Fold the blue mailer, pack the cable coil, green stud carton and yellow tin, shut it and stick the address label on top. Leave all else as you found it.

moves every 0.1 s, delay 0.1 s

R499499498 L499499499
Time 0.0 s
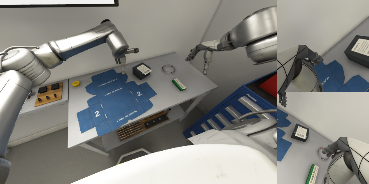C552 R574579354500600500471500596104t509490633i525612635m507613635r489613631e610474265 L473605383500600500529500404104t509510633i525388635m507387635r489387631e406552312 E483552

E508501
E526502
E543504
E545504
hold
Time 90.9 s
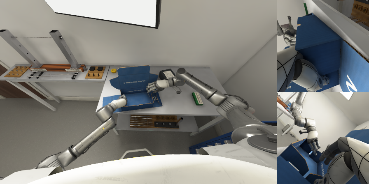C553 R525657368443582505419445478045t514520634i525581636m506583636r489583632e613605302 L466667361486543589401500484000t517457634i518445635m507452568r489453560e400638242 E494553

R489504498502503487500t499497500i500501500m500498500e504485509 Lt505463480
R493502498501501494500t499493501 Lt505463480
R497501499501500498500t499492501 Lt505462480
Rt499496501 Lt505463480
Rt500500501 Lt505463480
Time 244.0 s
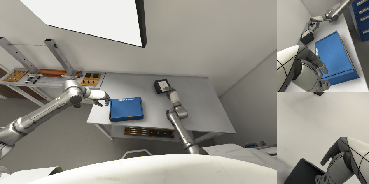C553 R562670381479547585489412546016t515528634i517573635m506547580r489543571e578645244 L439651334497600500407497464016t516466634i524434635m506433635r489432631e364602259 E494553

Rt501504500i500497500
Ri500496500
Rt501504500i500496500
Rt501503500i500496500
Ri500496500
Rt500503500i500496500
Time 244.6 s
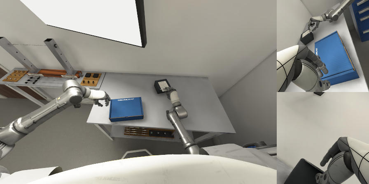C553 R562670381479547586489412546009t516533634i517569635m506547580r489543571e578646244 L439651334497600500407497464016t516466634i524434635m506433635r489432631e364602259 E494553

Ri500496500
Rt500503500i500496500
Rt500503500i500496500
Rt500503500i500495500
Rt501503500i501495500
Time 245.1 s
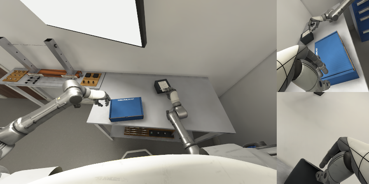C553 R562670381479547586489412546002t516537634i517563635m506547580r489543571e578646244 L439651334497600500407497464016t516466634i524434635m506433635r489432631e364602259 E494553

Rt501503500i501495500
Rt500503501i500499500
Rt501503501
Rt501504500
Rt500502499i500497499
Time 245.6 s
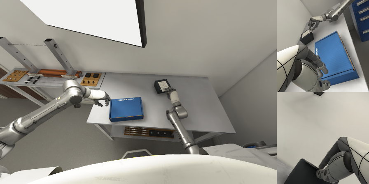C553 R562670381479547586489412546000t517541635i517560636m506547580r489543571e578646244 L439651334497600500407497464016t516466634i524434635m506433635r489432631e364602259 E494553

Rt500506498i501492498m500500498r500500499
Rt501507497i502490497m500500496r500500497
hold
Rt500507498m501500497r500500497
Rt500507498m501500497r500500497
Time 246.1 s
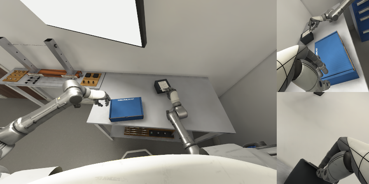C553 R562670381479547586489412546000t517543634i518559636m506547577r489543569e578646244 L439651334497600500407497464016t516466634i524434635m506433635r489432631e364602259 E494553

Rt501507498m500500497r500500497
R500499498t501506498m500500497r500500497
R501495494m500500497r500501497
R503491490m500500497
R504488486t500505498m500501498
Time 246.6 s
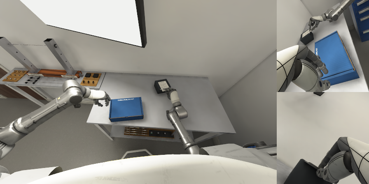C553 R562669380479547586489412546000t517544634i518558636m507547572r489544564e578645243 L439651334497600499407497464016t516466634i524434635m506433635r489432631e363602259 E494553

R504484484r500501499
R504475484
R503466482
R499458481500496500500
R493457480501492500500
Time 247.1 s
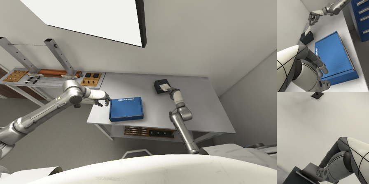C553 R563658372479548585489412546000t517544634i518556635m507548570r489545562e580645233 L439651334497600500407497464016t516466634i524434635m506433635r489432631e363602259 E494553

R483469483501487500500
R475483488501482501500
R472492493501480501500
R471497495500480500500
R470499494500480500500
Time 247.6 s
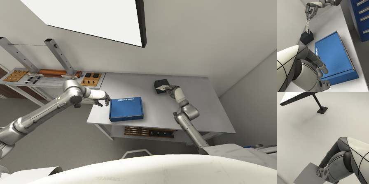C553 R552644365459547578478412541000t517544634i518556635m507548570r489545562e601637233 L439651335497600500407497464016t516466634i524434635m506433635r489432631e363602259 E494553

R470498494500480500500
R469497494500480500500
R468498493500480500500
R467498492500480500500
R465499490499480500500
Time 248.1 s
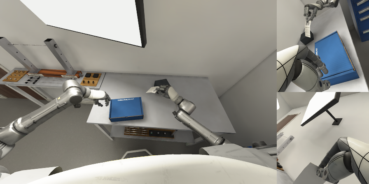C553 R534643361434547558464412531000t517544634i518556635m507548570r489545562e617627250 L439651334497600500407497464016t516466634i524434635m506433635r489432631e363602259 E494553

R462499488499480499500
R460499486500480498500
R458499485500480498500
R457500484500480498500
R456499484499480498500
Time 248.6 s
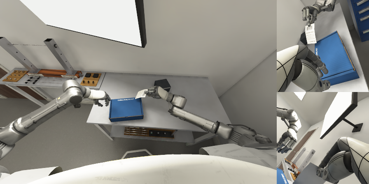C553 R512644353419549531454413517000t517544634i518556635m507548570r489545562e620619272 L439651334497600500407497464016t516466634i524434635m506433635r489432631e363602259 E494553

R456499484499480498500
R456499485500480498500
R458501485500480498500
R467509488500484498500
R480518491500488498500
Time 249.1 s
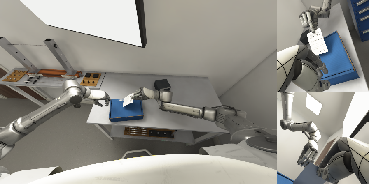C553 R489644343415552501448415500000t517544634i518556635m507548570r489545562e609614295 L439651334497600500407497464016t516466634i524434635m506433635r489432631e363602259 E494553

R495523495500493499500
R505524499
R509522500
R510520500
R510519500
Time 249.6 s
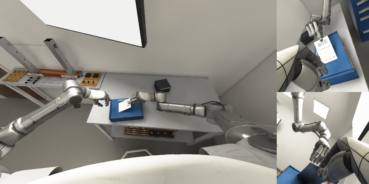C553 R486656340416553491447415494000t517544634i518556635m507548570r489545562e601616300 L439651334497600500407497464016t516466634i524434635m506433635r489432631e363602258 E494553

R509516500
R505509500
Rt502505499i500495498r500501500
hold
R501499499
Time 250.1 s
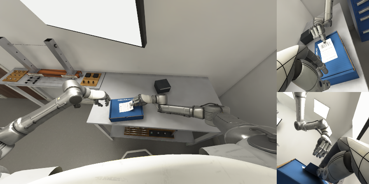C553 R489663341416553491447415494000t517544634i518556635m507548570r489546562e600618299 L439651334497600500407497464016t516466634i524434635m506433635r489432631e363602258 E494553

L504500499
L520504502
L538508505
L547510507499500501500
L548510507
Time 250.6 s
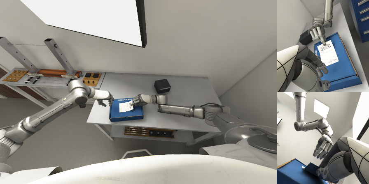C553 R489663341416554491447416494000t517544634i518557635m507548570r489546562e600617299 L448653335497600499407497464016t516466634i524434635m506433635r489432631e369606263 E494553

L544512505
L538514503
L526516501
L515516499
L509517498
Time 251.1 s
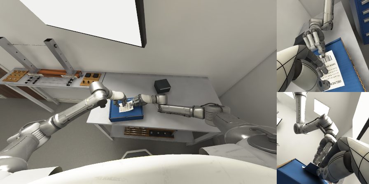C553 R489663341416553491447415494000t517544634i518557635m507548570r489546562e600617299 L469660338496600498407496464016t516466634i524434636m506433635r489432631e383617272 E494553

L507517497
L504510498
hold
Rt502506498 L500502498i501498500
hold
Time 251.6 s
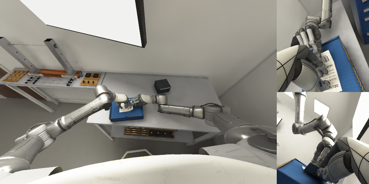C553 R489663341416553491447415494000t517543634i518557635m507548570r489546562e600618299 L472666338497600499407496464015t516466634i524435635m506434635r489432631e387620271 E494553

Li501497501
L499505498i501496501m500498501
L499507498
L499509498i501495502
L499509498m501497502
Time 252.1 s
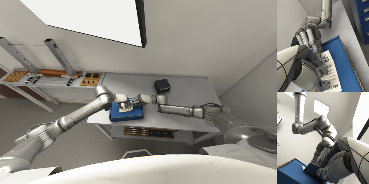C553 R489663341416553491447415494000t517543634i518556635m507548570r489546562e599618299 L472667338497600499407497464014t516466634i525436634m506435634r489432631e387620271 E494553

Li501493503
Rt503507498 L498509498m501495503
Li501491503
Lm500494503
Rt502505499i501496499 L498510498i502490503
R501498500t500502500i500499500 L498511498i502489503m500493503
R502496500t500499500i500500499
R502496500i500501500 Li502487504m500492504
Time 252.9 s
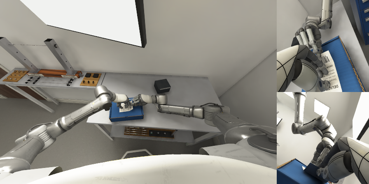C553 R489663341416553491447415494000t517543635i518557635m507548570r489546562e599618300 L472667339498600500407498464013t516466634i524437634m507436634r489432631e387620272 E494553

R502496501t500500499
R503496501i499503500 Li502486504m500491504
R505496501t500500499i499503500 Li502486503
R506496501t500498498i499508500m500500502r500499503 Li502485503m500491504
R507496501t500496498i499510501m500499505r500498505 L499512498
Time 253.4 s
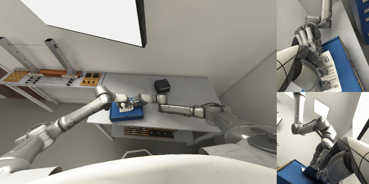C553 R490662341416554491447416494002t516535636i518559635m507548570r489546562e601617300 L472667339498600500407498464014t516466634i524436635m506435635r489432631e387620272 E494553

R507497501t500497497m500500505r500498506 Li503485503m500491504
R508497501t500500498i499505500m500501504r500499505
R507497501m500500502r500499504 L498512498m500494503
R508497502t501504499m500500502 Lm500495503
R509497502t501505499m499500502 L498512498i502490502m500496503
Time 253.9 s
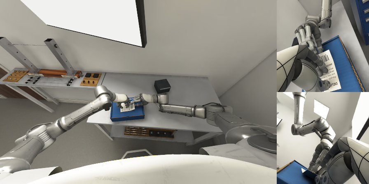C553 R492661341416553491447415494015t515527634i516569635m507548576r489544570e602617299 L473666339498600500407499465019t516466634i525431636m506430636r489432631e387620272 E494553

R509497502t501506498m499500502
R509496501t501505499 Li501492502m500498502
R504498500t500501501m500499501 Li501492502m500498502
R501499500m500499501 Li501492502m500498502
Rt500499501m500499501
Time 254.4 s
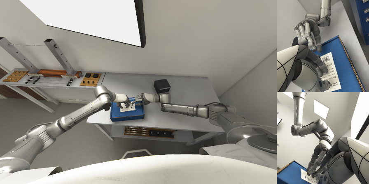C553 R494660342416553491447415494010t516533633i516570635m506548579r489543571e603615299 L472666339498600500407499464018t516466634i525432636m506431636r489432631e386620272 E494553

R499500500m500500501 Li501492502
Li501493502m501499502
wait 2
R499500500 Li500493502m500499502
R498500501 Li500494502
Li500494501m500499501
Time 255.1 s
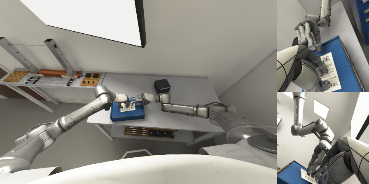C553 R494660342416553491447415494010t515532634i516570635m507547580r489543571e603615299 L473666339498600500406499465018t516466634i525432636m507432636r489432631e387620272 E494553

hold
hold
Li500495501m501499501
R503500499500502497500t500503500i500497500
R509499498500505491500t501504500i501496500
R514498497500507487500t501504500i501495500 Li500496502m500499502
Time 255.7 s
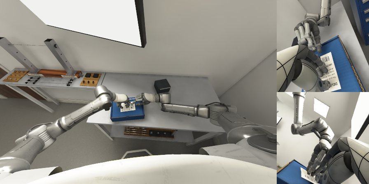C553 R495661342418556493444417495008t516533634i516568635m507547580r489543571e604615299 L473666339499600500406499465018t516466634i525431635m507433635r489432631e387620272 E494553

R516498496500507486500t500504500i500495500
R514502497501507487500t501503500i500496500 Li500497502
R510507498501505489500t500503500i500495500 Lm500499501
R506511499500503493500t501504500i501495500 Lm500498501
R502514500i501495500
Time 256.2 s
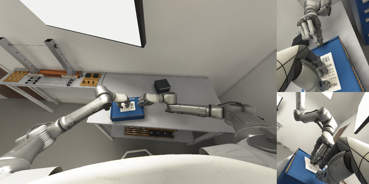C553 R503663341432574502426432502000t517539634i517561636m507547580r489543571e616607296 L473666339498600500406499465017t516466634i525432636m507434636r489432631e386620272 E494553

R500512500t501504500i501495500 Li501497501
Rt500504500
hold
Ri500497499
Rt500502499i501492498m500500499r500500499 Lm500497500
R498502499t500505498i501489496m500500496r500500497
R498505499t500505498r500500497
